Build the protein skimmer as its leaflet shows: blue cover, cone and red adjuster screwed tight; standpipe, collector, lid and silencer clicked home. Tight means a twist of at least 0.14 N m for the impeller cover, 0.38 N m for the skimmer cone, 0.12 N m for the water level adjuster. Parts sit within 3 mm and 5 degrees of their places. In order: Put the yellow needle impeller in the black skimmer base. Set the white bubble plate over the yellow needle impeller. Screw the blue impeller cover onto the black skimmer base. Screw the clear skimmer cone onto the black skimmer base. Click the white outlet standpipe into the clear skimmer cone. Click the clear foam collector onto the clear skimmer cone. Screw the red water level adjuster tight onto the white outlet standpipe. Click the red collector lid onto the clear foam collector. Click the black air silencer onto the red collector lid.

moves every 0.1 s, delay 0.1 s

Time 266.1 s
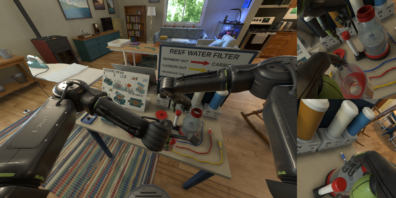C541 R542606349500600500595500532046t515516625i524577625m506577625r490540566l478539560e577530309 L521609307516599496475500403084t515501624i524402626m506402625r490457556l478458551e434550315 E500542

hold
hold
R499506501t500504500i499499500m500499500
R499511501t501508499i499497500m500497500r500500499l501500498
R499514501t500504500i500499500m500499500r501500500l501500499
R499513501t500499500i500499500m500499500l501500500
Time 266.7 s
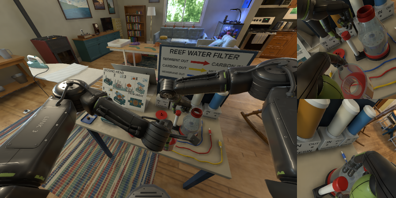C541 R542609349500600500595500532040t515521624i523576625m506576625r490540566l479539559e578531310 L521609307516599496475500403084t515501624i524402626m506402625r490457556l478458551e434550315 E500542

R499508501r500500501l500500501
hold
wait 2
Rt500505500i500495500m500496500
R499501501
Rt500505500m500496500
